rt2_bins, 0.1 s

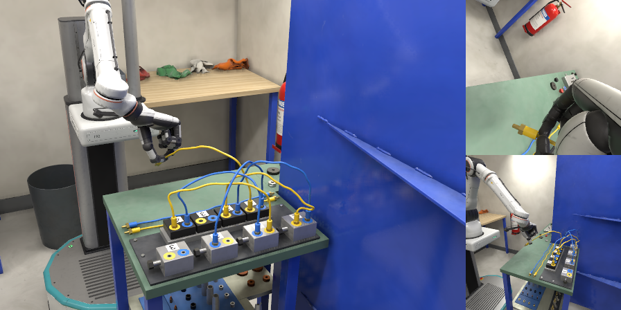R 553 94 166, 27 18 -94, -46 88 4, 0, tips 25 55 155, 27 72 156, 10 64 89, -15 61 79, -31 60 72. Base. Camera 1834 -303 787, -82 40 -41, 43 90 2

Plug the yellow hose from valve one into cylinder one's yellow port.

0 138 133 143 134 117 124 255 128 128 128 128 128 128 128 128 128 128 128 128 128 128 128 128 128 128
